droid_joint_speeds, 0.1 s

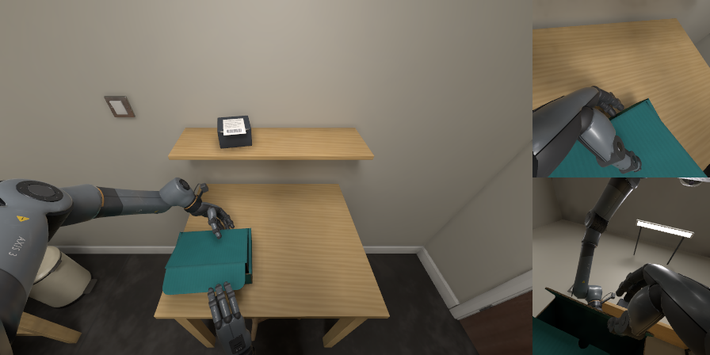R joints 10 14 -93 84 61 83 -58, 321 135 915, 89 45 -8, 9 0 100, 39, tips 17 20 124, 26 75 125, 6 76 125, -15 76 121. L joints 72 51 -118 63 -17 46 172, 549 154 886, -62 -53 -58, -76 20 62, 83, tips 17 3 123, 28 -96 125, 6 -96 125, -17 -96 121. Torso joints 759. Base. Head 0 42. Camera 134 0 1521, 74 0 -67, 0 -100 0

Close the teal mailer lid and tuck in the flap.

[0.06, -0.18, 0.06, -0.28, 0.05, -0.01, 0.13, 0.57, 0.000, 0.000, 0.000, 0.000, 0.000, 0.000, 0.000, 0.000, 0.000, 0.000, 0.000, 0.000, 0.00, 0.00, 0.00, 0.00, 0.00, 0.00, 0.00, 0.14, 0.000, 0.000, 0.000, 0.000, 0.000, 0.000, 0.000, 0.000, 0.000, 0.000, 0.000, 0.000, 0.000, 0.000, 0.000, 0.00, 0.00, 0.00]
